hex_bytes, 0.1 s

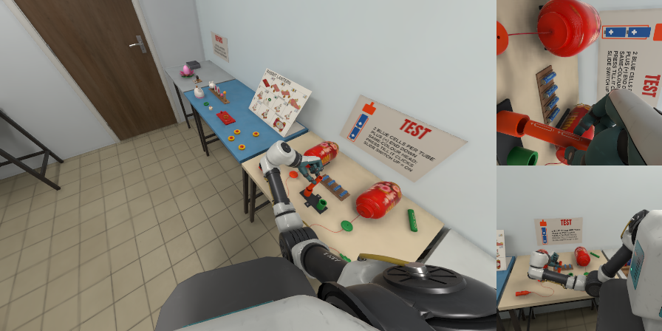R 284 561 411, 55 67 -50, 68 -1 73, 6, tips 16 33 124, 15 64 125, 6 45 64, -10 43 56, -22 41 51. Base. Camera 691, 0 76 66, 100 0 0

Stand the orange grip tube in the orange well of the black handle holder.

8167FC817800800800FFF800800800800800800800800800800800800800800800800800800
